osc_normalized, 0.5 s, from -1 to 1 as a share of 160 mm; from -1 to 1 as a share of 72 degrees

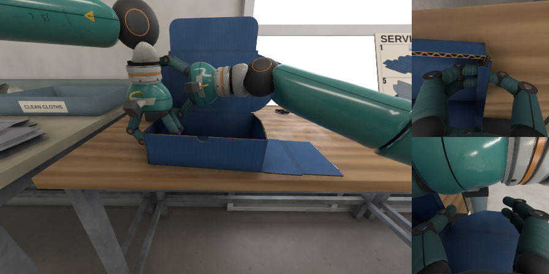R 586 105 138, 31 94 -14, 4 13 99, 83, tips 0 -53 145, 12 48 147, -12 47 147. L 515 106 18, 5 -1 -100, 13 99 0, 4, tips 0 12 128, 12 -9 128, -12 -10 128. Base. Head -1 26. Camera 190 -1 199, 90 -1 -43, -2 -100 0

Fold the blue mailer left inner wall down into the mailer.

[-0.030, -0.087, 0.090, -0.004, 0.007, 0.016, -0.64, 0.000, 0.034, 0.014, 0.000, 0.000, 0.000, 0.000, 0.000, 0.000, 0.000, 0.000, 0.000, 0.000, 0.000, 0.000, 1.00, 0.000, 0.000, 0.000, 0.000, 0.000, 0.000, 0.000, 0.000, 0.000, 0.000, 0.000, 0.000, 0.000, 0.000]
